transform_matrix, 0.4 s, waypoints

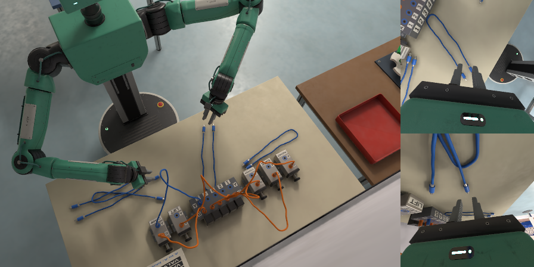R 590 -72 72, 2 53 -85, -100 4 0, 24. L 513 260 181, 13 -38 -92, -94 -33 1, 24. Base. Camera 1057 -62 1389, -37 20 -91, 47 88 -1
right matrix: -0.033 -0.999 0.023 0.590 -0.846 0.041 0.531 -0.072 -0.531 -0.002 -0.847 0.072; gripper: 0.024
left matrix: 0.308 -0.943 0.128 0.513 -0.864 -0.333 -0.378 0.260 0.399 0.006 -0.917 0.181; gripper: 0.024
base: 0.000 0.000 0.000

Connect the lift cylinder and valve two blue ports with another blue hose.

right matrix: 0.015 -1.000 -0.001 0.590 -0.830 -0.013 0.557 -0.064 -0.557 -0.008 -0.830 0.013
left matrix: 0.308 -0.943 0.127 0.513 -0.864 -0.333 -0.379 0.260 0.399 0.007 -0.917 0.180
